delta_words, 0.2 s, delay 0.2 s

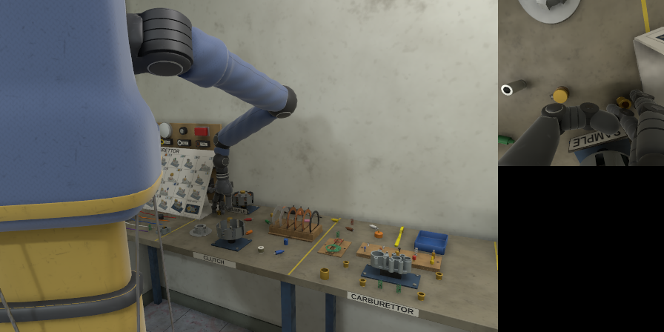R -135 606 1637, 4 100 0, -57 2 82, 24, tips 0 31 122, 15 96 176, -15 59 178. Base. Camera 632, -1 22 97, 100 4 0

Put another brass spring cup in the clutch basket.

R down 3 away 2 tipaway 0 close 1t500501502i500499500m500500500 B500500500
